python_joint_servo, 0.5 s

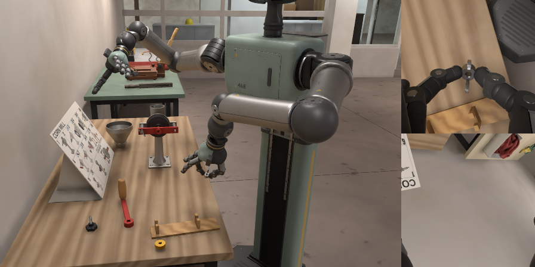R joints 134 112 -101 124 -66 23 28, 460 -407 415, 68 52 -51, -24 82 52, 126, tips 0 -86 138, 23 83 141, 0 84 141, -23 84 141. L joints 83 28 -98 126 -59 -3 125, 318 -39 140, -18 -41 -90, -52 81 -26, 12, tips 0 16 145, 23 -86 142, 0 -14 147, -23 -77 145. Torso joints 715. Base. Camera 1074 724 696, -64 -68 -36, -73 69 1
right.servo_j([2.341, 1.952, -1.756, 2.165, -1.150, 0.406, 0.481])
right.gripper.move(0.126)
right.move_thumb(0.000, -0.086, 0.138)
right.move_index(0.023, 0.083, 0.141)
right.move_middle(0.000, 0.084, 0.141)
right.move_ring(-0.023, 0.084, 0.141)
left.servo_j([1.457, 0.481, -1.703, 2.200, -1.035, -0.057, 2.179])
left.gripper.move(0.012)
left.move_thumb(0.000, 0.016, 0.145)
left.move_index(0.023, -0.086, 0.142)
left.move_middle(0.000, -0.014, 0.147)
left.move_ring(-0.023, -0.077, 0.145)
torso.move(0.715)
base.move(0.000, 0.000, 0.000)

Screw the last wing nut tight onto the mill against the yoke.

right.servo_j([2.340, 1.952, -1.757, 2.164, -1.150, 0.407, 0.480])
right.move_thumb(0.000, -0.086, 0.139)
right.move_index(0.023, 0.084, 0.141)
right.move_ring(-0.023, 0.084, 0.140)
left.servo_j([1.242, 0.521, -1.571, 2.124, -0.802, 0.057, 2.502])
left.gripper.move(0.000)
left.move_thumb(0.000, 0.007, 0.141)
left.move_index(0.023, -0.089, 0.140)
left.move_middle(0.000, 0.002, 0.140)
